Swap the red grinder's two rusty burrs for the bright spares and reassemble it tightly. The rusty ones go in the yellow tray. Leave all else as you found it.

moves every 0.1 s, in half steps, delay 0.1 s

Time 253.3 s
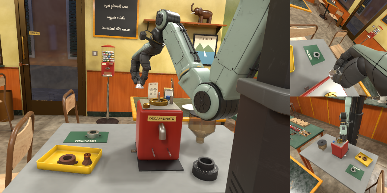C512 R506526454499600501442499582013t520540648i531572650m508572650r487551567e555529377

R577482478
R567506479
R552518485
R527512493
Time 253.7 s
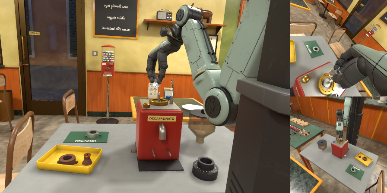C512 R519525450499600500442499582013t520540648i531572650m508572650r487551567e560531373

R508504499
hold
R498500501
R499502498
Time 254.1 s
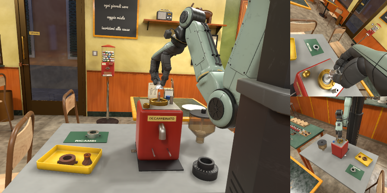C512 R521526450500600500442500582013t520540648i531572650m508572650r487551567e561531371

R501510497
R501516497
R502516499
R500516500
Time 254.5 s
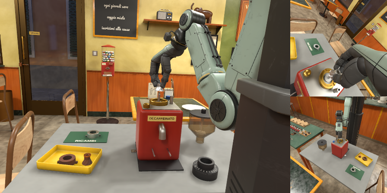C512 R521529449500600500442500582013t520540648i531572650m508572650r487551567e562532369

R500520500
R499524498
R502526499
R501530497
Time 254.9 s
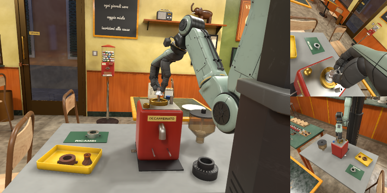C512 R521534449500600500442500582013t520540648i531572650m508572650r487551567e563533365

R499526498
R499522498
R501520497
R501518497
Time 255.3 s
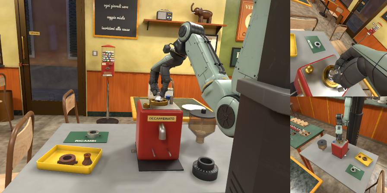C512 R521539449500600500442500582013t520540648i531572650m508572650r487551567e564534362

hold
hold
hold
R500502500t501507498i499496499m499495498
Rt500501500i500499500m500499500
